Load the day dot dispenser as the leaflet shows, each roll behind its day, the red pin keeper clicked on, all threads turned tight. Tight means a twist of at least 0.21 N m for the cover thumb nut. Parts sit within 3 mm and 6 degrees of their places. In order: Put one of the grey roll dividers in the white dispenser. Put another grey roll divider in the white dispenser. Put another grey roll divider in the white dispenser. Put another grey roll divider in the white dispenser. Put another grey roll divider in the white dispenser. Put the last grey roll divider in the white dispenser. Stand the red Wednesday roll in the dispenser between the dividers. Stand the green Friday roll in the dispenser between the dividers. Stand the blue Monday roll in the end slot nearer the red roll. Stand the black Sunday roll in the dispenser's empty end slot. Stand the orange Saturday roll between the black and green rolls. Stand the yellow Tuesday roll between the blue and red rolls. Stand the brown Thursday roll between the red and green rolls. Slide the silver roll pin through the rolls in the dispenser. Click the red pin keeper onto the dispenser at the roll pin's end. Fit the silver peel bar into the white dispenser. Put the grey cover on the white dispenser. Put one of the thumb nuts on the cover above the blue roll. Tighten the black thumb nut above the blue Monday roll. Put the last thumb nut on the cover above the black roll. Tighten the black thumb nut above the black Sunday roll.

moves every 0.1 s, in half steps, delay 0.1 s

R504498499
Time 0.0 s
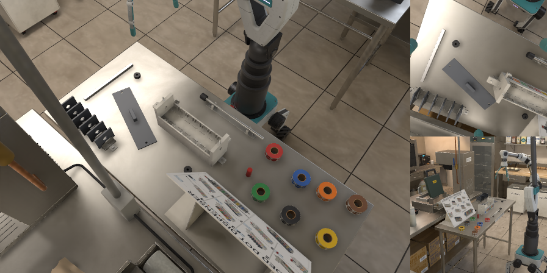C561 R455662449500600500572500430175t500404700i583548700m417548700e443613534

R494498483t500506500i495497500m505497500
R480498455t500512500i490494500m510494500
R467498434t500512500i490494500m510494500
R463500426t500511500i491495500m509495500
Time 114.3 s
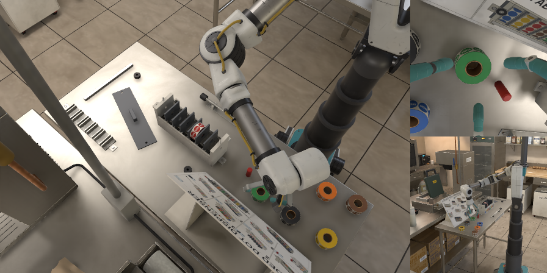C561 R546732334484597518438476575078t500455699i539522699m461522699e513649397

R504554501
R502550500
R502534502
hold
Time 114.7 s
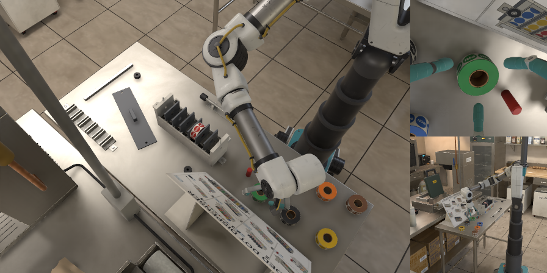C561 R546741334484597518439476575078t500455699i539522699m461522699e515652397

R502502502
hold
hold
R502500502t500505500i495497500m505497500
Rt500511500i490495500m510495500
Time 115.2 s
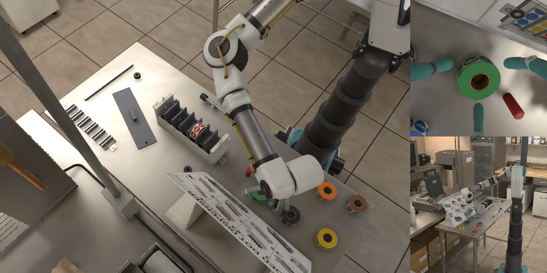C561 R546742334485597518438476575076t500456699i538522700m462522699e515652397

Rt500512500i489494500m510494500
Rt500501500i499499500m501500500
Rt500505500i493496499m507496499
Rt500509498i488493497m512493497
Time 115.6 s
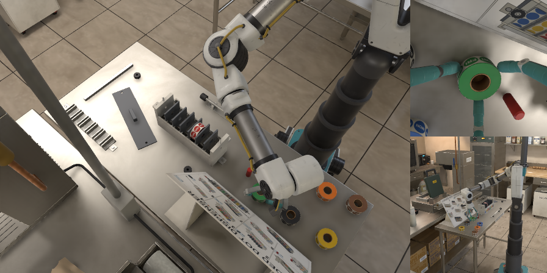C561 R546742334484597518439476575058t500465699i530517699m469518699e515652397

Rt500512498i485491497m515491497
hold
Rm514492497
hold
Ri486493497
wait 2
R503464505498500498500
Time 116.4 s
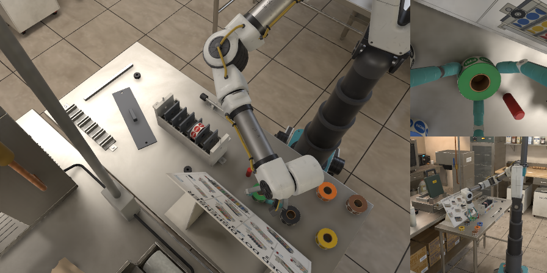C561 R546742334484597518439476575054t500467699i529516699m471517699e515652397

R504432516492500492500
R503418542476496475500
R507434574457494456500
R506460601444490441500
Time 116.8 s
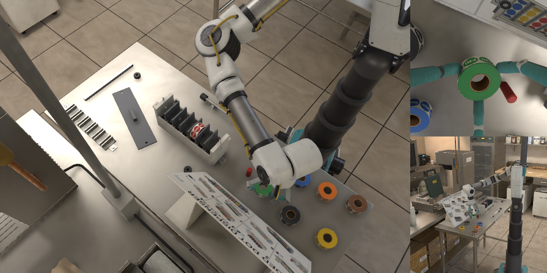C561 R547731339496600505435494576054t500467699i529516699m471517699e505648412

R511482612438490434500
R511494604439490438500
R512498592444490443500
R511500577447492448500
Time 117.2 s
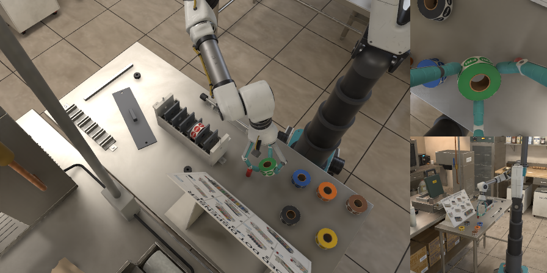C561 R552729356533590472437543565054t500467699i528516699m471517699e497640455

R506504564455494455500
R502506555458498460500
R499510551463498465500
R500520553463498465500
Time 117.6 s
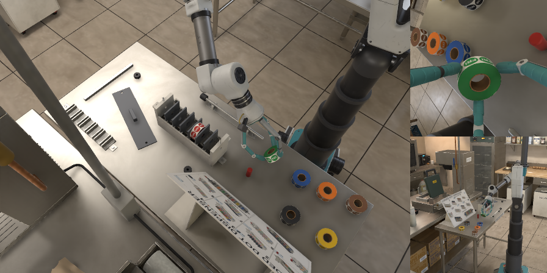C561 R555728365555569453450572548054t500467699i528516699m471517699e500633475

R502540555463496465500
R504556552464498467500
R504562536472500478500
R504552518485502487500
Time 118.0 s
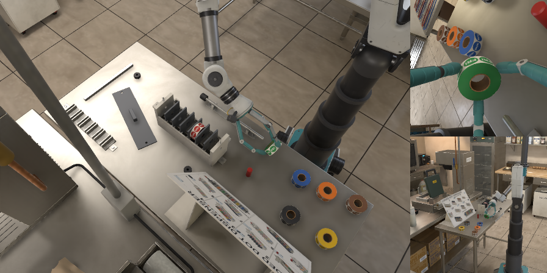C561 R556735373567547443465588531054t500467699i528516699m471517699e509643484

R505532503
R504514499498500500500
hold
hold
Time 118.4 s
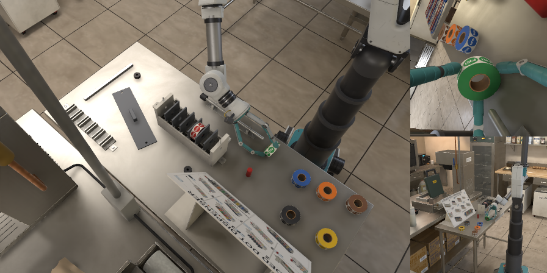C561 R556739374568544441467590528054t500467699i528516699m471516699e512648485

Rt500509498i488494497m513494497
Rt500504499i495497499m506497499
Rt500499500i500501500m499500500
Ri501501500m499501500
Rt500499500i501501500m499501500
Rt500499500i502501500m498502500
Rt500497500i503502500m497502500
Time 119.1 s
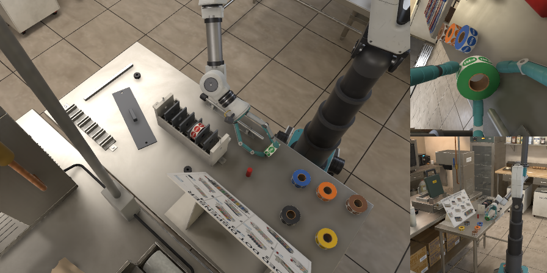C561 R556739374568544441466590528058t500464699i530517699m469517699e512648485

Rt500490500i509505500m492505500
Rt500490500i508505500m492505500
Rt500494500i506504500
Rt500499500
